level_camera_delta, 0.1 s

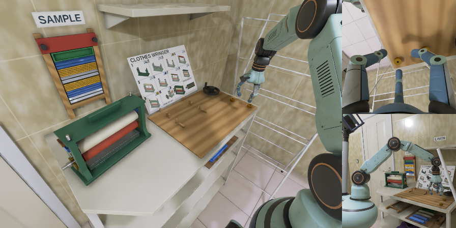R 425 429 750, -2 100 0, 4 0 100, 61, tips 0 -38 147, 33 19 147, -33 19 147. Base. Camera 524, 2 60 80, 100 -3 0

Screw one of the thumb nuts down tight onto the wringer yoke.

R534510516500503499501t500500500i500500500m500500500 B500500500
